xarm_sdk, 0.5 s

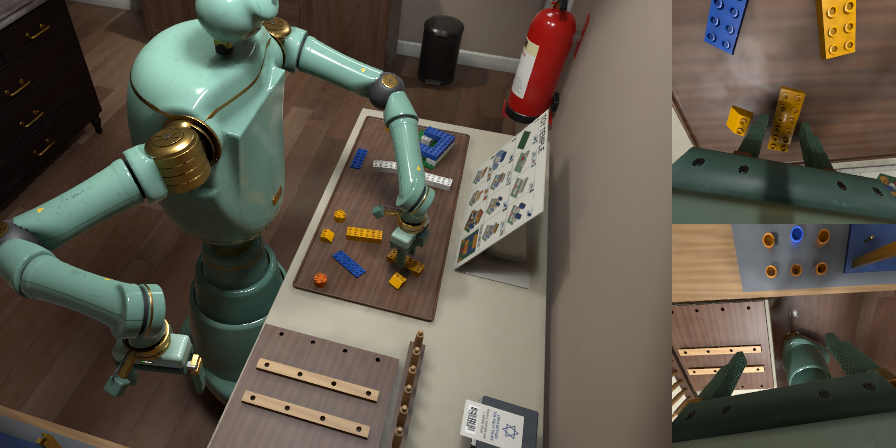R 158 -562 225, 0 0 -100, -99 -17 0, 110. L 492 4 41, 1 2 -100, 33 95 2, 44. Base. Camera 546 -927 1091, -18 68 -72, 96 28 2
right.set_servo_cartesian([157.7, -562.4, 225.2, -179.8, -0.1, -80.1])
right.set_gripper_position(850)
left.set_servo_cartesian([492.4, 3.9, 41.0, 178.8, 0.2, 160.9])
left.set_gripper_position(337)
base.move(0.0, 0.0, 0.0)

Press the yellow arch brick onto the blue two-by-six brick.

left.set_servo_cartesian([492.7, 4.0, 26.9, 179.1, 0.4, 161.0])
